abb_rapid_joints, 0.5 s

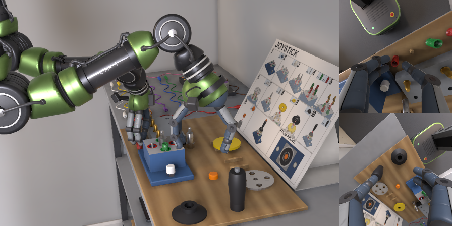R joints 4 4 110 -15 -81 -156, 519 -279 181, -7 3 -100, -86 50 7, 76, tips 0 -47 146, 12 46 147, -12 46 147. L joints -27 0 91 -34 -88 -98, 443 89 43, -9 -7 -99, 56 82 -11, 25, tips 0 22 146, 12 -20 146, -12 -20 146. Torso joints 776. Base. Camera 272 -1111 601, 20 91 -37, 97 -23 -6
T_ROB_R: MoveAbsJ [4.4,3.8,109.9,-15.1,-81.0,-156.3], vmax, fine, tool0;
T_ROB_R: g_MoveTo 76.5;
T_ROB_R: Set_thumb [0.0,-47.3,145.6];
T_ROB_R: Set_index [11.5,46.2,146.7];
T_ROB_R: Set_middle [-11.5,46.3,146.5];
T_ROB_L: MoveAbsJ [-27.1,0.4,90.7,-33.9,-88.5,-97.7], vmax, fine, tool0;
T_ROB_L: g_MoveTo 25.1;
T_ROB_L: Set_thumb [0.0,22.1,145.7];
T_ROB_L: Set_index [11.5,-20.1,146.3];
T_ROB_L: Set_middle [-11.5,-20.2,146.5];
Set_torso [776.3];
Set_base [0.0,0.0,0.0];

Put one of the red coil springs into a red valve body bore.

T_ROB_R: g_MoveTo 76.9;
T_ROB_R: Set_thumb [0.0,-47.6,145.4];
T_ROB_R: Set_index [11.5,46.6,146.5];
T_ROB_R: Set_middle [-11.5,46.4,146.5];
T_ROB_L: MoveAbsJ [-27.1,0.7,90.4,-33.9,-88.7,-97.3], vmax, fine, tool0;
T_ROB_L: g_MoveTo 14.3;
T_ROB_L: Set_thumb [0.0,16.1,145.7];
T_ROB_L: Set_index [11.5,-16.1,146.2];
T_ROB_L: Set_middle [-11.5,-15.2,146.5];
Set_base [0.2,0.0,0.0];
